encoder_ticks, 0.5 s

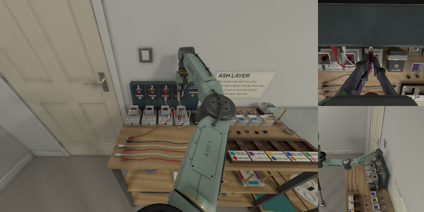R joints 36 104 -79 47 93 -104 13, 884 -129 978, 6 0 -100, 1 -100 0, 10. Torso joints 599. Base. Camera 244 2 1344, 81 1 -59, 2 -100 0
2456,3237,1144,2588,3105,865,2195,10,599,0,0,2048

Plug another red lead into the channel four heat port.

2451,3232,1143,2581,3101,870,2186,0,599,0,0,2048
